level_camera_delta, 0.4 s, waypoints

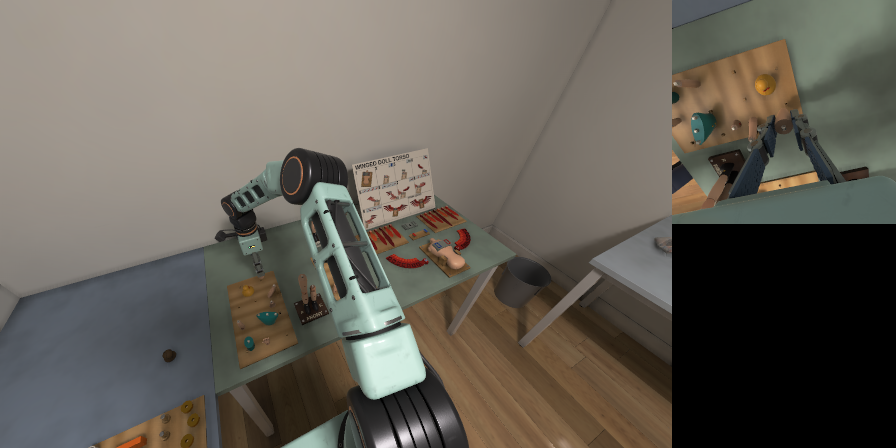R -270 681 569, 0 100 1, -42 -1 91, 26. Base. Camera 766, 0 64 76, 100 0 0

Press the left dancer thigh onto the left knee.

R605393449499500500474
